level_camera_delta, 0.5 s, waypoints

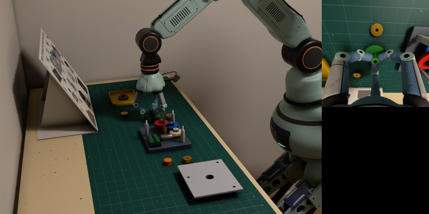R -47 596 1331, 1 100 0, -25 0 -97, 12, tips 0 -15 132, 12 7 132, -12 7 132. Base. Camera 621, -1 40 92, 100 3 0

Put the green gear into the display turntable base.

R514420446500500500488t500508495i489493492m510494493
